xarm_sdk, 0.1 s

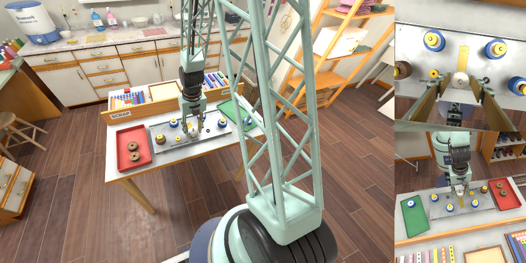R 601 15 46, 0 0 -100, 0 -100 0, 66. Camera 53 184 707, 61 -22 -76, -33 -94 0
arm.set_servo_cartesian([600.9, 15.2, 46.2, -180.0, 0.2, -0.1])
arm.set_gripper_position(321)

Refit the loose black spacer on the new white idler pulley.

arm.set_servo_cartesian([600.9, 15.2, 53.2, -180.0, 0.2, -0.1])
